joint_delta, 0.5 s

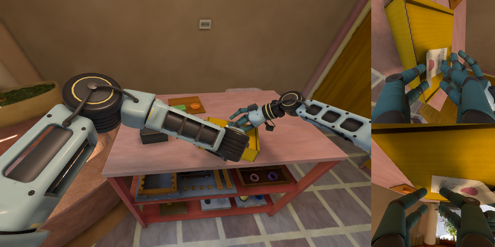R joints 94 39 -103 69 -46 49 22, 635 -116 104, 26 68 -69, -96 22 -14, 22, tips 19 -18 131, 19 19 131, -19 18 131, -19 -18 131. L joints 106 3 -112 97 -131 62 97, 541 -104 105, 73 -21 -64, 62 -17 76, 26, tips 18 21 131, 19 -21 131, -19 -15 130, -19 21 131. Torso joints 623. Base. Head 10 41. Camera 135 13 512, 74 13 -66, 17 -99 0

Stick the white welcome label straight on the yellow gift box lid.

R496499499499499498498506t500500500i500506502m500499500r500501500 L498498506474541486454486t500493500i500509500m500506501r500493500 B500500500
